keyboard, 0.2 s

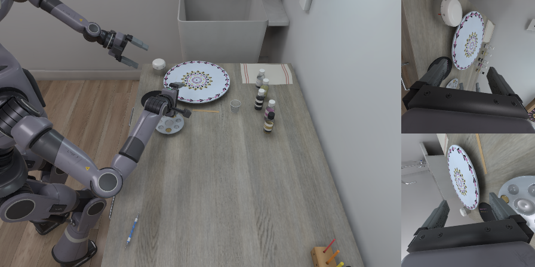R -88 778 891, 29 50 82, -18 87 -47, 94. L -258 722 1093, 84 54 1, 54 -84 1, 94. Camera 882, 0 74 67, 100 0 0

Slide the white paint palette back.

R> a8 s9 k3 e7 j1 L> w1
